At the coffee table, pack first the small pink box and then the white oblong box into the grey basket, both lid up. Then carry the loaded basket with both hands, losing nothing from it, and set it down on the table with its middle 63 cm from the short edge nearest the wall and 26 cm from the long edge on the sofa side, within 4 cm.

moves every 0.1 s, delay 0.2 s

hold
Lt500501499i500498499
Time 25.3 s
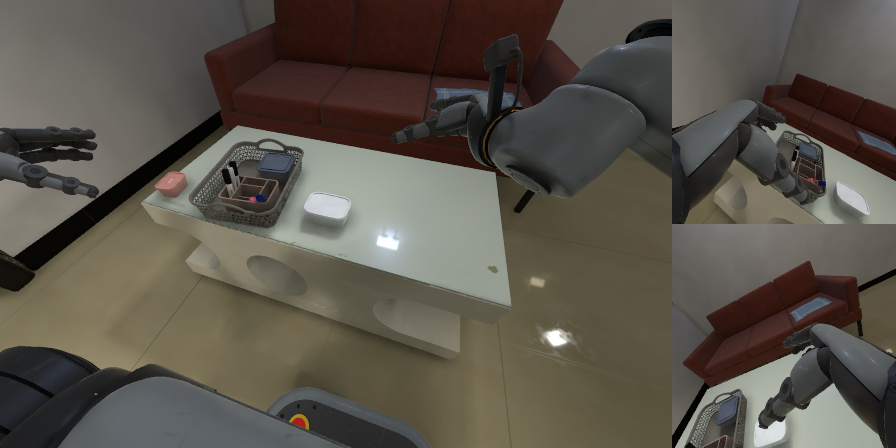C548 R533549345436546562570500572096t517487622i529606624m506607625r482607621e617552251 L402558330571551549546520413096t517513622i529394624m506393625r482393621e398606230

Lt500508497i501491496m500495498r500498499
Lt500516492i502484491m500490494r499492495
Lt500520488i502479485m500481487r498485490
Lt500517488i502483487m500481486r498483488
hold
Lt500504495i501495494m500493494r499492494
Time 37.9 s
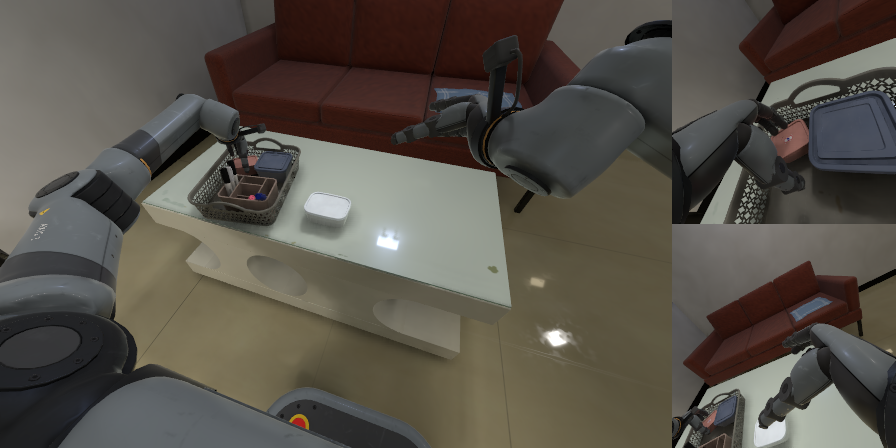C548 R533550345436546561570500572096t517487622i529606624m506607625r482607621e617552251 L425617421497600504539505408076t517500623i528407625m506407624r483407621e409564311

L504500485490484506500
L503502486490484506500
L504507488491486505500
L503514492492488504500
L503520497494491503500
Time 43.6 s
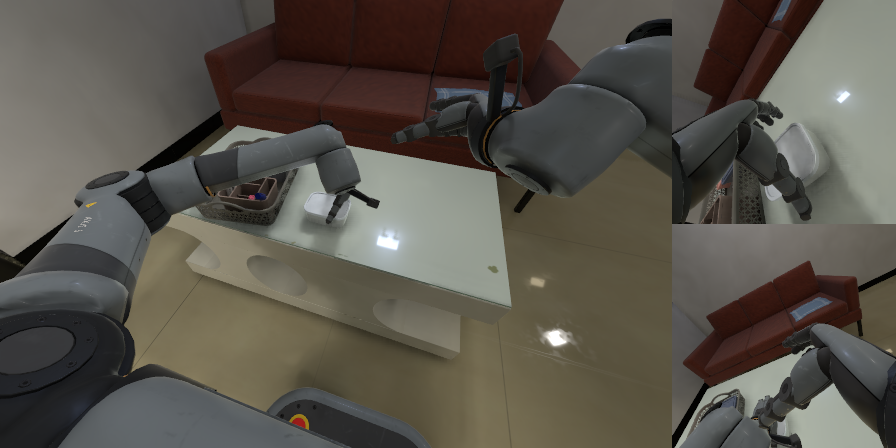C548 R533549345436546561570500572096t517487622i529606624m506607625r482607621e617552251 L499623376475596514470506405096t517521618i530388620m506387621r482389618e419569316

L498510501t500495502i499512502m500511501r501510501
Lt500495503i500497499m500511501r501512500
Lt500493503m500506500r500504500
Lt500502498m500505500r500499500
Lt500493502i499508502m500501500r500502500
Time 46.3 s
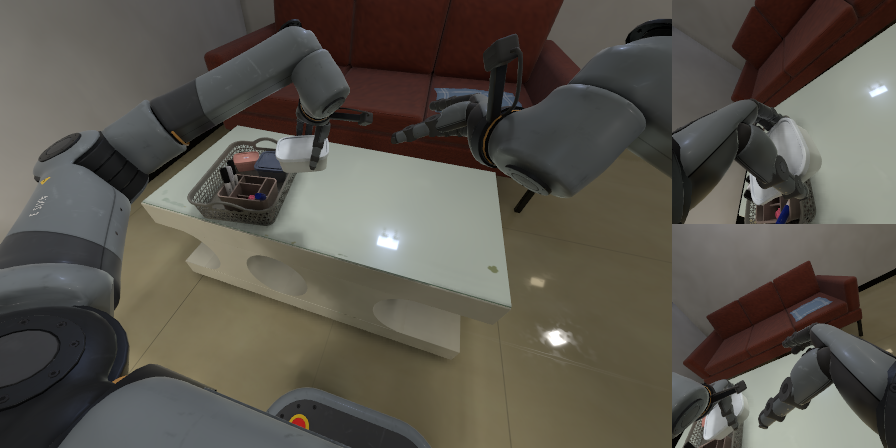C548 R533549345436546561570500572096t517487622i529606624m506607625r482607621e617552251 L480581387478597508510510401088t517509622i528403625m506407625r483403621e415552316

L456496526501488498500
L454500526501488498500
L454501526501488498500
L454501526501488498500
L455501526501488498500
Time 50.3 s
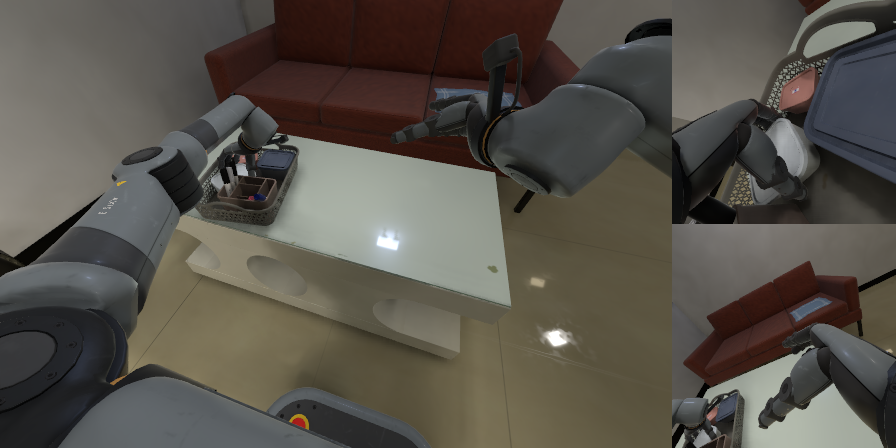C548 R533549346436546561570500572096t517487622i529606624m506607625r482607621e617552252 L422626416476595482575506434087t516510622i528403625m506408625r483405621e432562322

Lt501492502i500504501m500502500r500501500
L499505500t500501500i500499500m500499500r500499500
Li500499500r500498500
Lt500500501i500499500m500498500r500498500
Lt501500501i500499501m500497500r500497500
Lt501500500m500492500r499494500
Lt502502499i501492497m500485499r499489499
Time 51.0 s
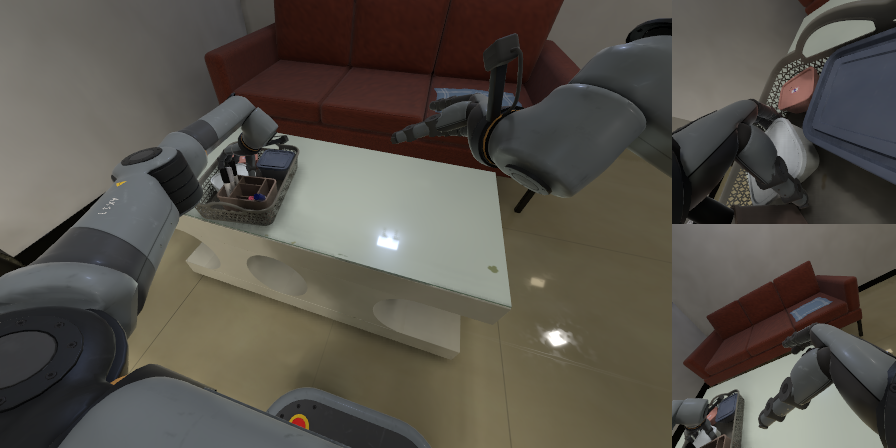C548 R533549345436546562570500572096t517487622i529606624m506607625r482607621e617552251 L422626415476595482575506434096t515517620i529397624m506406625r483402621e432562322

Lt503500500i501493497
Lt503499500i501492496
Lt501497501i500498499m500498499r500496499
Li500502501
L500500500i500503502r500496499
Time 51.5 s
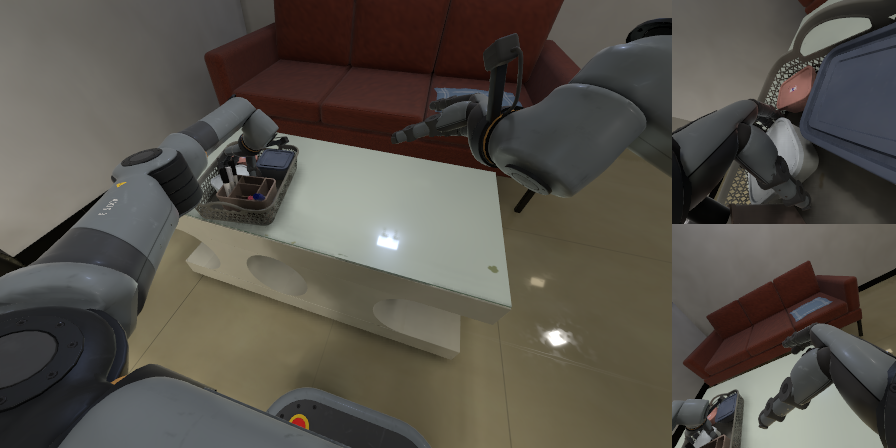C548 R533549345436546561570500572096t517487622i529606624m506607625r482607621e617552251 L422627415476595482575507434096t518517620i530388621m506391624r482393621e432562322

L501500499r500496498
L501499499i500502501
L501499499
L502498499i500501500
L502493499
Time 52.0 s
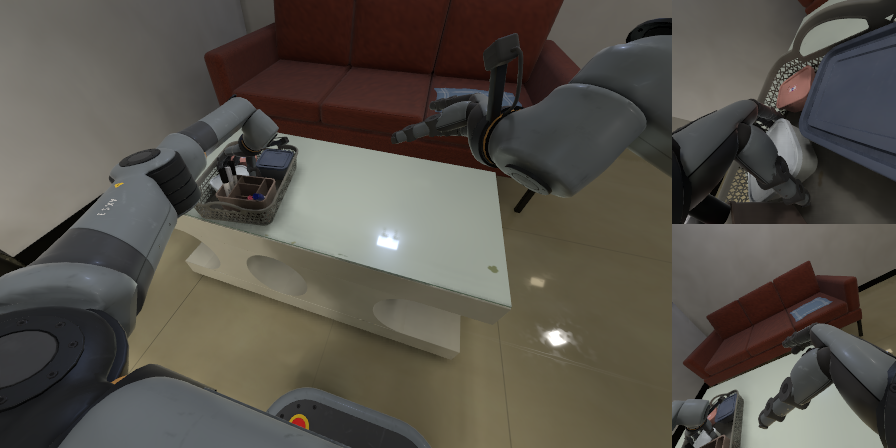C548 R533549345436546561570500572096t517487622i529606624m506607625r482607621e617552251 L422627415476595482575507434096t517515620i529391622m506391624r482390619e431562321

L501485500r500501501
L502477501r500502501
L503472502
L505472503
L505474504
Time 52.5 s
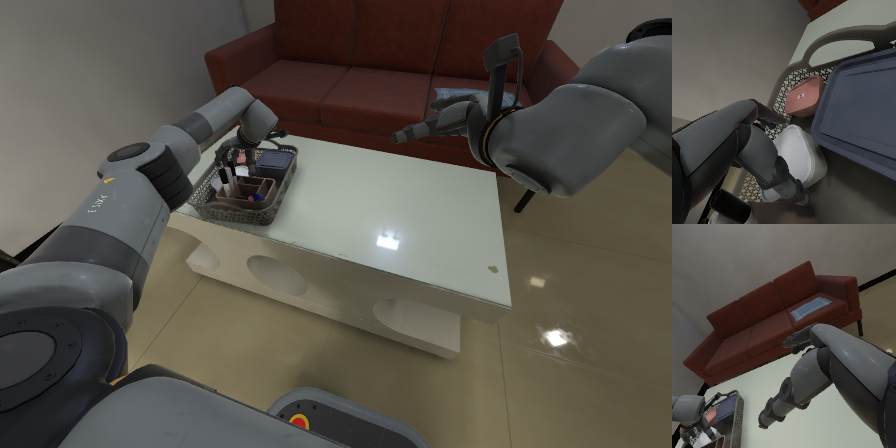C548 R533549345436546561570500572096t517487622i529606624m506607625r482607621e617552251 L423618415476595483575507434096t517515620i529396624m506391624r482391620e429558321

L505479504
L504485503
L502492501
L501498500
hold
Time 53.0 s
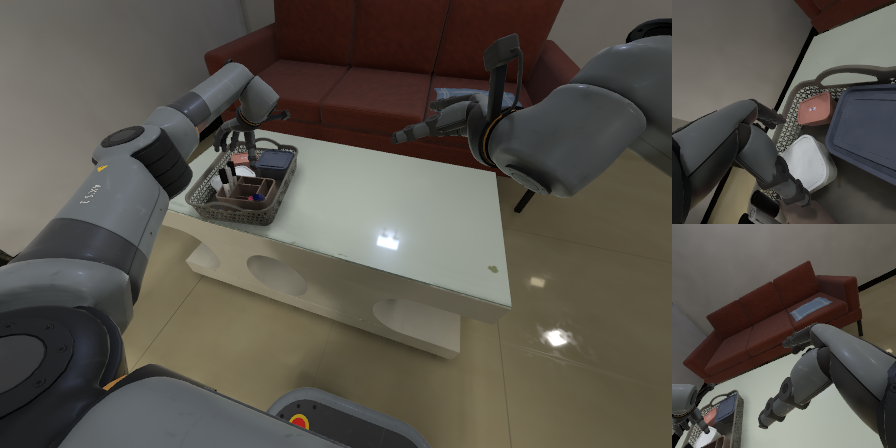C548 R533549345436546562570500572096t517487622i529606624m506607625r482607621e617552251 L425608417476595482575507434096t517515620i529396624m506391624r482391620e431554322

hold
R496503502501498497500t500502501i500498501m500497500r500497500 L496499499502498499500t499498501i500502501m500503501r500502501
R492507505503496494500t500508502i499492501m500492500r501492500 L492499498504496497500t499493503i499508501m500508501r501508501
R488511509505494491500t500511501i499489501m500488500r501488500 L488498497506494495500t500489503i499511500m500512501r501512501
R486514511506493489500t500511501i499488500m500488500r501489500 L485498497508492494500t500489502i499511499m500512500r501511500
R484516512506492488500t500512500i499489500m500488500r501488500 L483498496509490493500t500491501i499509499m500512500r501512500
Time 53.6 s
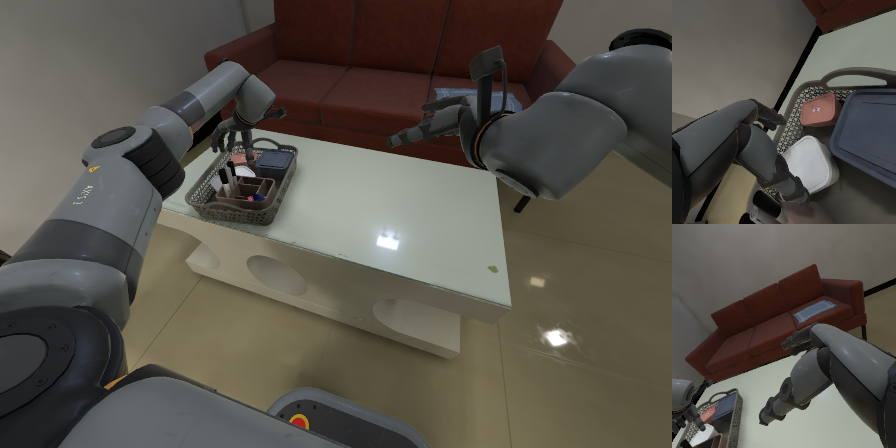C548 R530552348437549560565492575088t517494624i528598625m506599625r483599621e616552253 L422608416481597487579507439092t517510623i528404625m506398625r482398621e426554321

R482517513507491487500t500512500i499488500m500488500r501488500 L481497495510489492500t500490500i499511500m500512500r501512500
R481517513507491486500t500512500i499488500m500488500r501488500 L480497494511489492500t500488500i499512500m500512500r501513500
R481517513507491486500t500511500i499488500m500488500r501488500 L480497494511489492500t500489500i499506500m500512500r501512500
R482518513507491486500t500510500i500495500m500495500r500495500 L481497495511489491500t500489500i500504500m500505500r500505500
R482519513507491486500t500502500i500495500m500495500r500495500 L481497495511489491500t500496500m500504500r500504500
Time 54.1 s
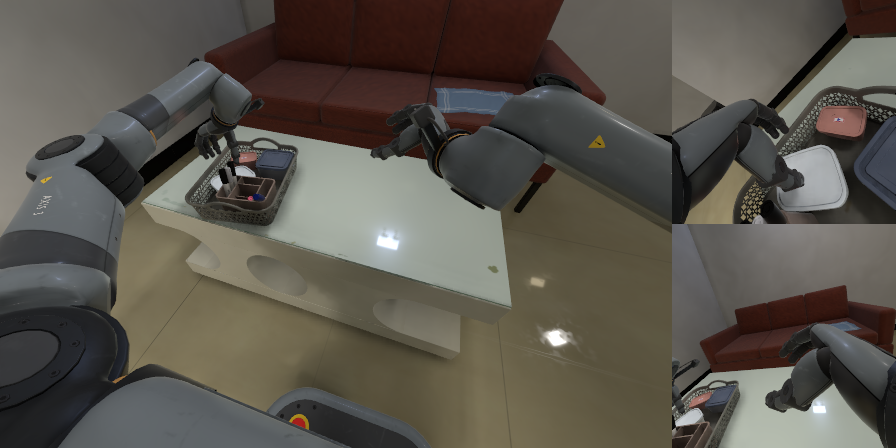C548 R520562355441558556547468582052t517512624i527579625m506581625r484580621e612555260 L413607414496600504590505457057t517493624i527420624m506417625r484418621e412554315

R481518513507491486500t500502500m500496500r500497500 L481498494510489492500t500497500m500502500
R481517513507491486500t500499500i500499500m500499500 L481498495510489492500t500501500m500501500
R481518513507490486500t500508499i500495499m500498499 L483499495509490493500t500494500i500504500m500502500
R481518513507490486500t500502500i500499500m500499500 L486499496508492494500t500498500i500501500m500501500
R482518514508491486500t500505500i500497500m500498500 L489499497506494495500t500495500i500502500m500502500
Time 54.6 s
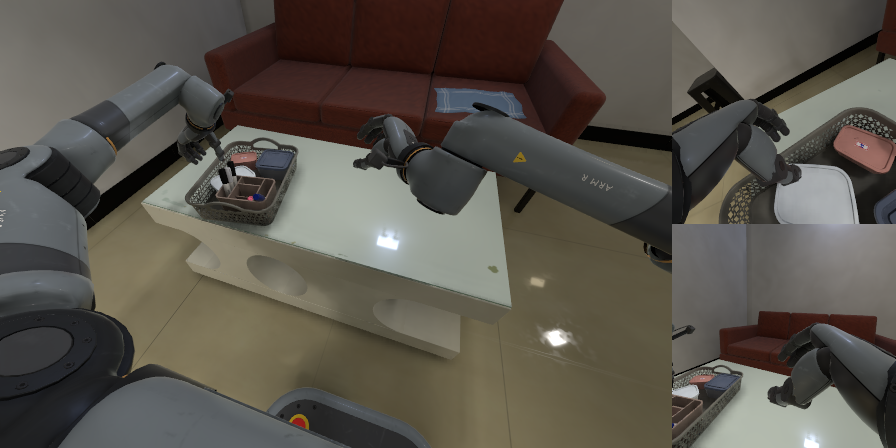C548 R510572362448566555521448583042t517517624i526574625m506576624r485575621e606556268 L403605412509597523597497476049t517487624i526422625m506421625r485421621e402554307

R482517514508491486500t500499500i500502500m500500501 L492498498504496497500t499500500i500498500m500499500
R482518513507491486500 L497499498502498498500m500499500
R482517512507491486500 Lt500501500m500499500
R483516511506492487500
R485514510505493489500
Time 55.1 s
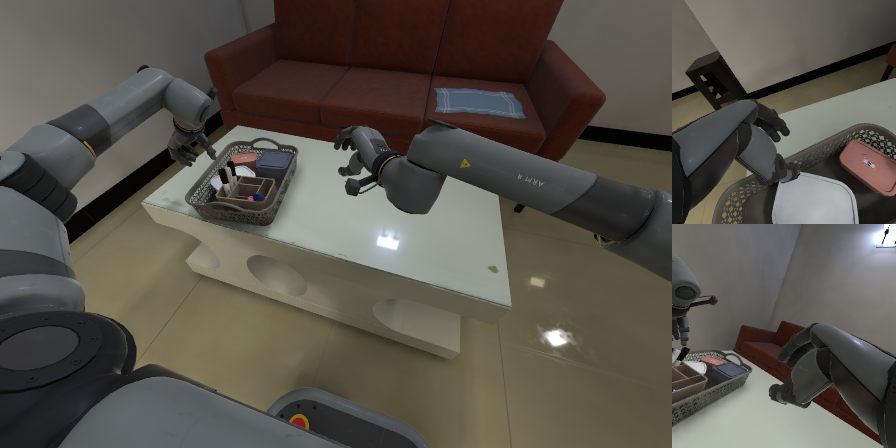C548 R501582370457571556490435576039t517519623i526574624m506575625r485575621e598554275 L400605411512594531598493482046t516484624i526422625m506422625r485421621e398553304

R489511508504494492500
R493508505503496494500 L500500500
R497503502
hold
hold
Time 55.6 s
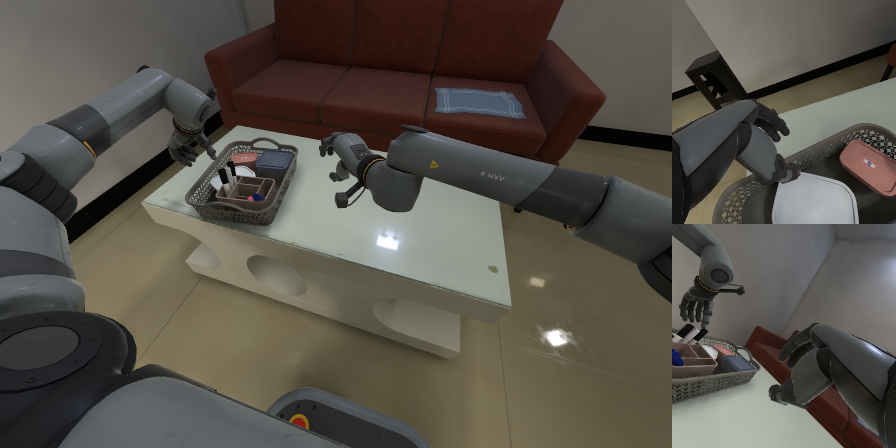C548 R495587374463573557474433570039t517519623i526575624m506575625r485575621e592553279 L400605411512594531598493482046t517485624i526422625m506422625r485421621e399553304

L499509499500499500500t500497500i500503500m500503500r500503500
L498518499t500495500i500505500m500505500r500505500
L498524499t500495500m500505500e501512500
L499523500t500495500i500505500m500505500r500505500
L500521501t500495500i500505500m500505500r500505500
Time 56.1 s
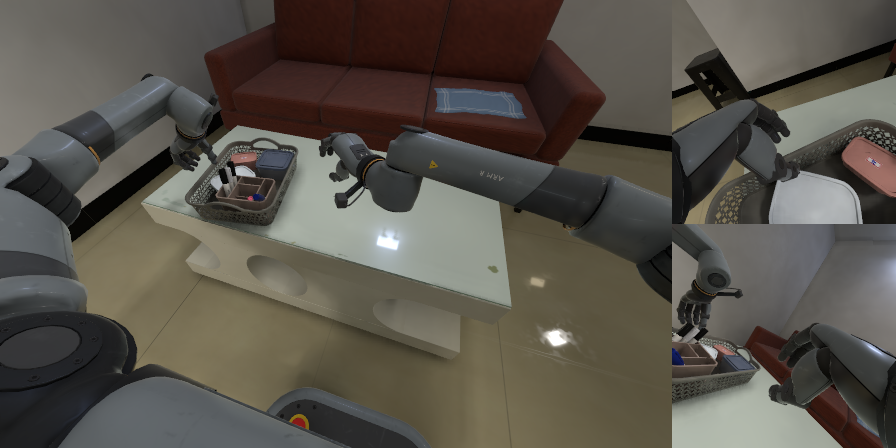C548 R495587374462573557475433570039t517519623i526575624m506575625r485575621e592553279 L400612411512594531598493483038t517481624i526426625m506426625r485425621e399556305

L500517501t500496500i500505500m500505500r500505500
L500510500t500495500i500505500m500505500r500505500
Lt500495500i500505500m500505500r500505500
L500499500t500495500i500505500m500505500r500505500
Lt500495500i500505500m500505500r500505500
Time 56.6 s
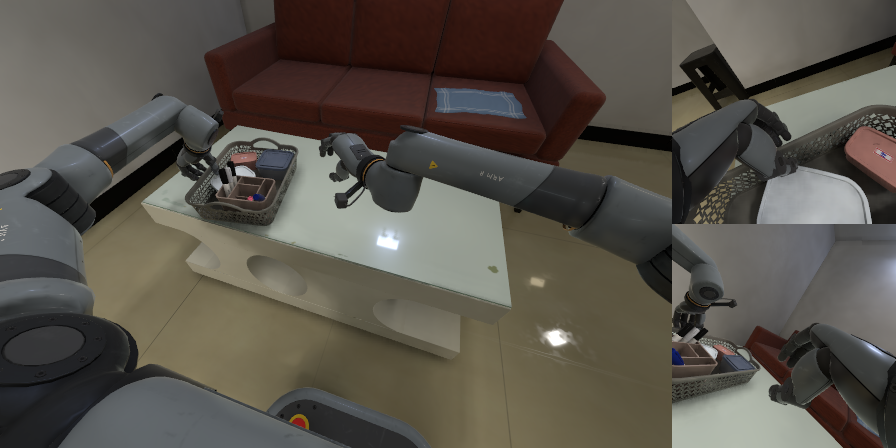C548 R495587374462573557475433570039t517519623i526575624m506575625r485575621e592553279 L400619411512594531598493482024t517474624i525434625m506433625r486433621e400560305

Lt500495500i500505500m500505500r500505500
Lt500495500i500505500m500505500r500505500
Lt500495500i500505500m500505500r500505500
Lt500495500i500505500m500505500r500505500
Lt500494500i500505500m500505500r500505500
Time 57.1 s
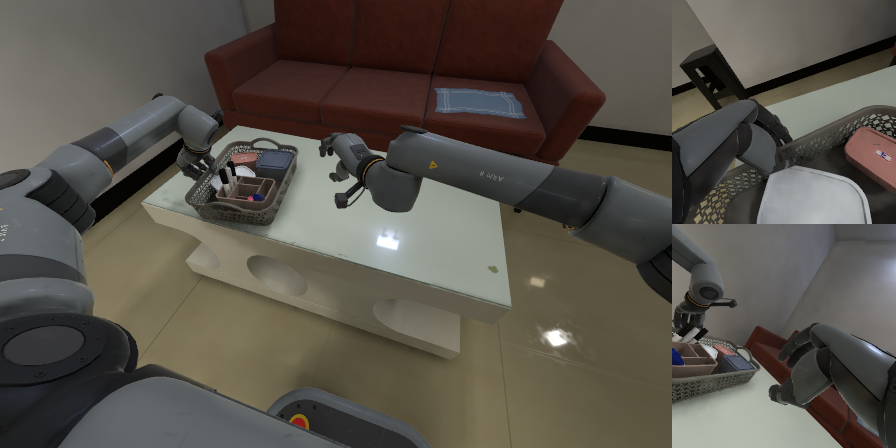C548 R495587374462573557475433570039t517519623i526575624m506575625r485575621e592553279 L400619412512594531598493482009t517467624i525441625m506441625r486440621e400560305

Lt500500499i499505500m500505500r500505500
R499500501501499500500 L501500500t500497499i500502500m500501500r501506500
R496503503502498497500 L506500501501503500500t502484494i499508496m500503498
R493507505503497495500e491502505 L513500502501507500500t503470488i499515493m500506496
R488510507504495492500e488503507 L518499503500510500500t505464482i498521489m500508495r500506497
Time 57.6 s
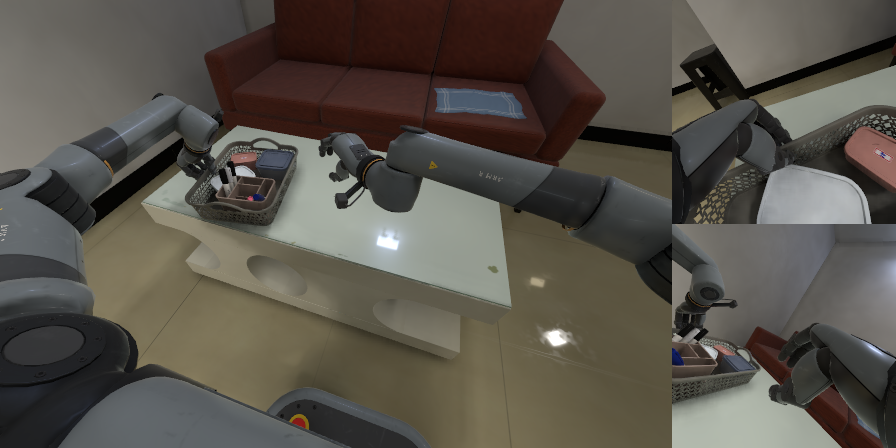C548 R495588374463573557473433569039t517519623i526575624m506575625r485575621e591553280 L401619412513594531598493481002t517463623i524444625m506446624r487448621e400560305

R486514509505493489500e484502509 L521499504500512500500t505467483i498522489r501507497
R484516511506492487500e480502510 L522499504500512500500i498523489m500509496
R483516512507491487500e478503510 L519499503500511500500
R482517512507491487500e476502510 L516499502501509500500m500508496
R481518513507491486500e473500510 L512500501501508501500
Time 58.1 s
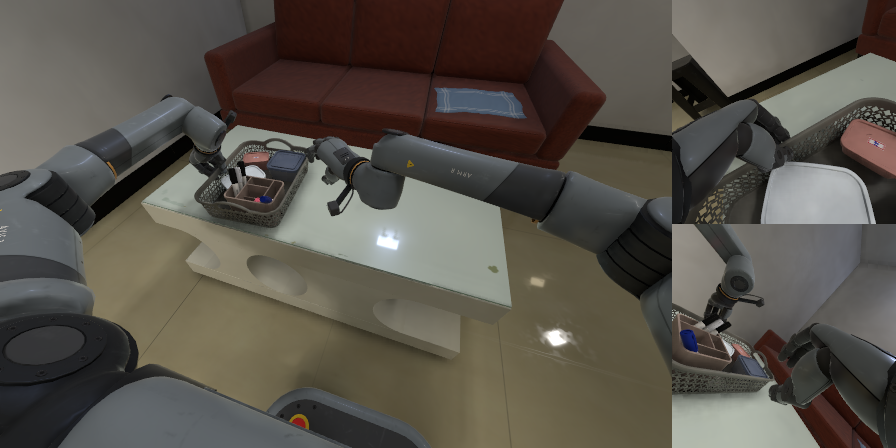C548 R487596380470574560451434557039t517519623i526575624m506575625r485575621e582555285 L411620413519594527592493462000t517460623i524444625m506448623r487450621e400560305

R481518513507491486500e470496510 L506499501
R482517512507491487500e467494510
R485515510506492488500e469494508
R487513509505493490500
R490510507504495492500 L501499499500501500500
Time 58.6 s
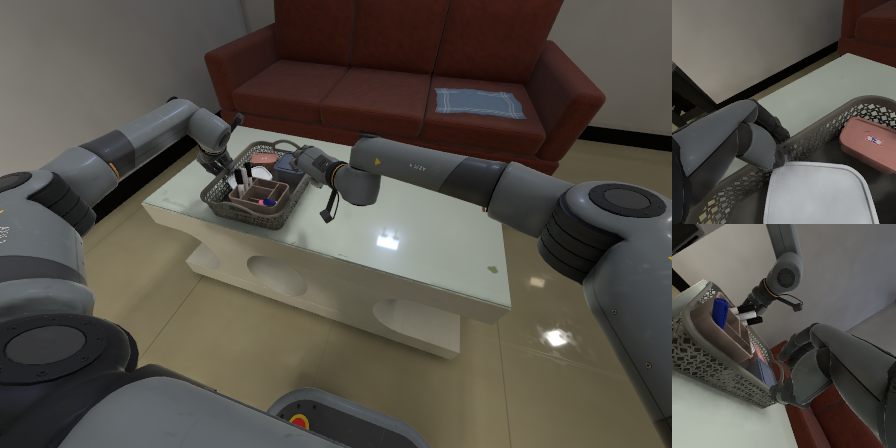C548 R477606387479573565427444539039t517519623i526575624m506575625r485575621e566552290 L415619414520594527589494455000t518460623i524443625m506448623r487451621e400560305

R493506505503496494500
R496502503 L500499500
hold
hold
hold
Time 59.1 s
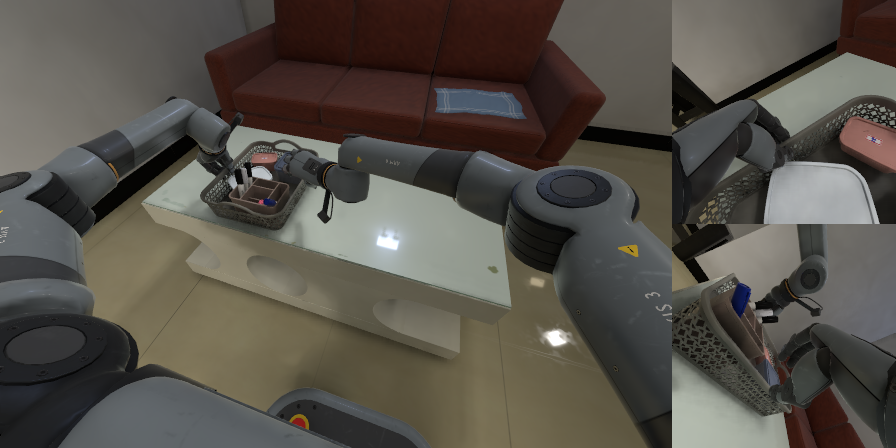C548 R474609389482572567420450532039t517519623i526575624m506575625r485575621e557550291 L415619414521594526589493455000t518460623i524444625m506448623r487451621e400560305

Lt503469484i498524488
hold
L499498499
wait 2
L500499500
hold
R501501500t500502500i500498500m500496499r500497500
R502506504501499500500t500505500i500496500m500494499r500495500
R503513508501498500500r500495500
R500518511500498500500t500504500i500496500m500495500r500495500
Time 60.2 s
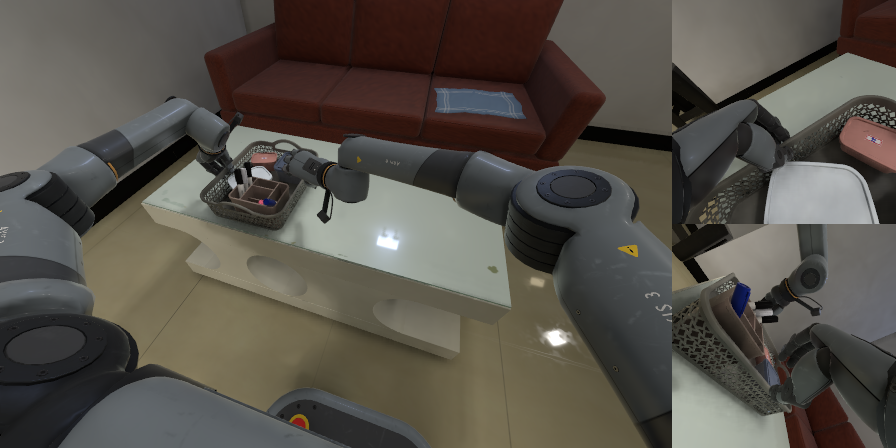C548 R474609390481572567420449532037t517520623i526574624m506573625r485574621e556551291 L415619414521594526589493455000t518460623i524444625m506448623r487451620e400560305

R498518511t500503500i500496500m500496500r500495500
R497516509t500503500i500496500m500496500r500494500
R498513507t500504500i500496500m500496500r500494500
R499507504t500504500i500496500m500496500r501494500
Rt500504500i500496500m500496500r501494500
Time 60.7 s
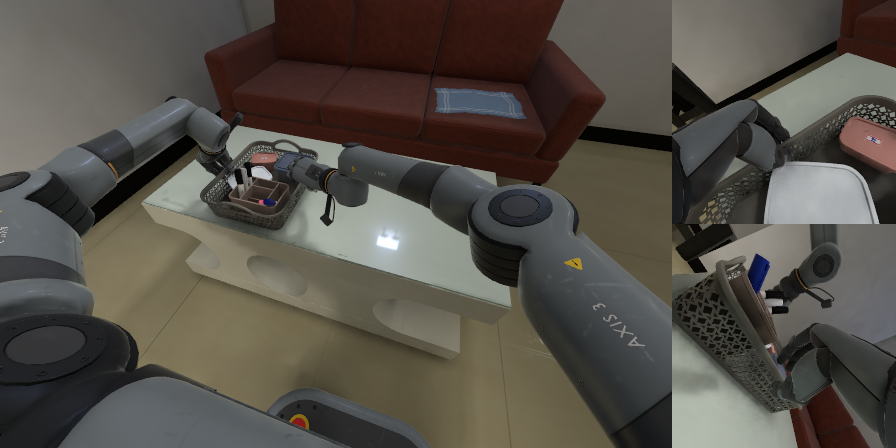C548 R474618395480572566419449530024t517526623i525567624m506566624r486565621e545558290 L415619414521594526589493455000t518460623i524444625m506448623r487451620e400560305

Rt500504500i500496500m500496500r501494500
Rt500504500i500496500m500501500r501494500
Rt500504500i500496500m500501500r501494500
Rt500504500i500496500r500495500
Rt500504500i500496500
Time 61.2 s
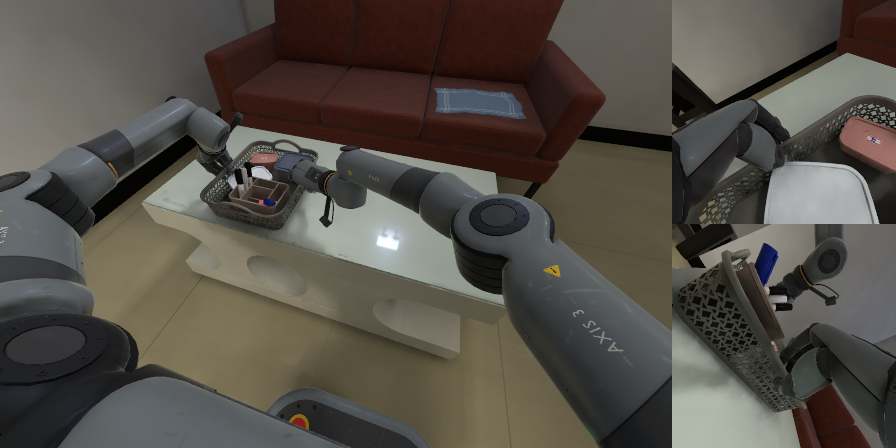C548 R474620396480572567419449530014t517532624i525561624m506563625r487556621e544558290 L415619414521594526589493455000t518460623i524444625m506448623r487451620e400560305

Rt500504500i500496500
Rt500504500i500501500
Rt500504500i500501500
Rt500504500 Lt502469485r500505498
Ri500499500r500502500
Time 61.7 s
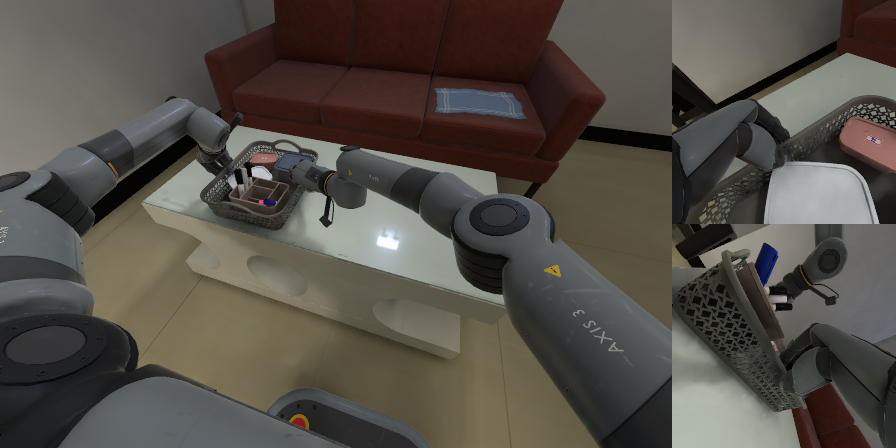C548 R474620396480572567419449530007t517538624i525559625m506563625r487552621e544558290 L415619414521594526589493455000t518460623i524444625m506448623r487451620e400560305

R500498500t501510496i499493498m500497499r500503500 L500497500
R501492501499500500500t502522490i499486495m500493497 L500491500500498501500
R501483501t503523488i499486494m500492497 L501483501499497501500
R502474501498500501500t503525487i499485493m500492497e500475502 L502474501498497501500e503496503
R505471501497500501500t503527485i499483492m500491496e499470501 L505470501498496501500e506491507
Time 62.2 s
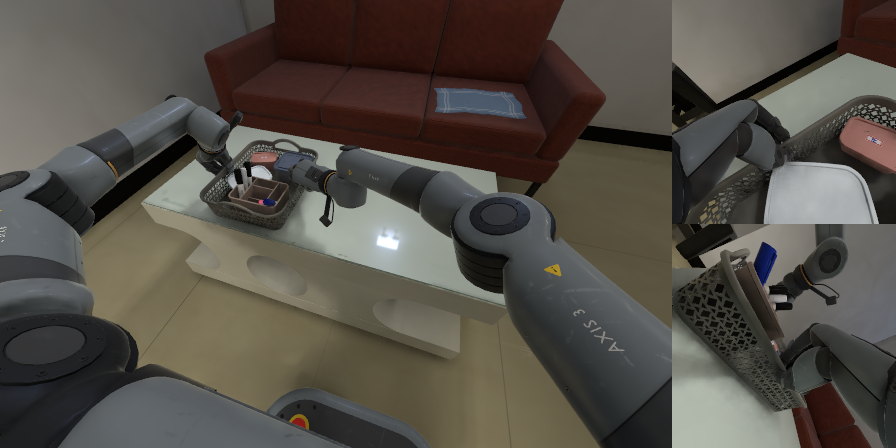C549 R474618396480572566419450531001t518542623i524557624m506562624r487555621e545555290 L415617414520594526590493457000t517460623i524444625m506448623r487451621e400559305

R514470502t504530483i499482491m500491496e508469501 L512471501498496501500e508490508
R522474500498501501500i499482492r500500499 L521474501498496501500
R533484499t504529484 L533484500498497501500
R541493498r500495498 L541493500500497501500
R545498498 L545498500500497501500
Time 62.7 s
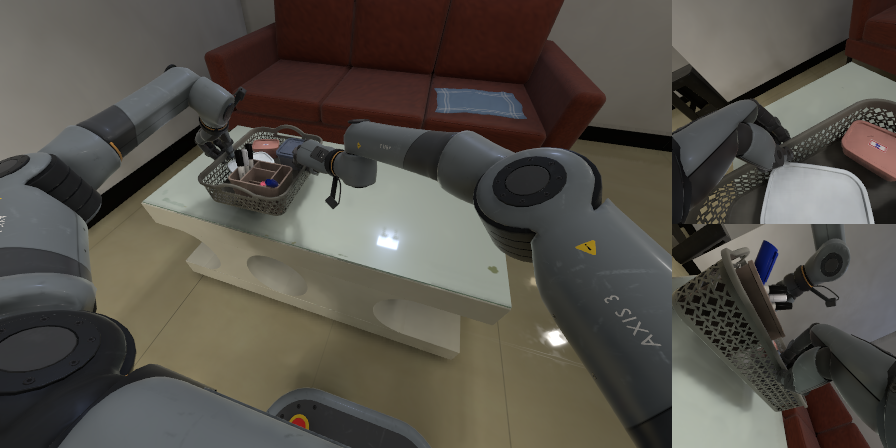C548 R481604396479574564421449533000t517543622i524556624m506562624r487556621e552542291 L421603414518596523593492463000t516461623i524445624m506448623r487450621e406556310

R547499498 L547499500500496501500t504468484m500507497r501508496
R547499497 L547498500
R546499497499501499500 L547499499
R547499498 L547499499
R547499498 L547499499500501500500
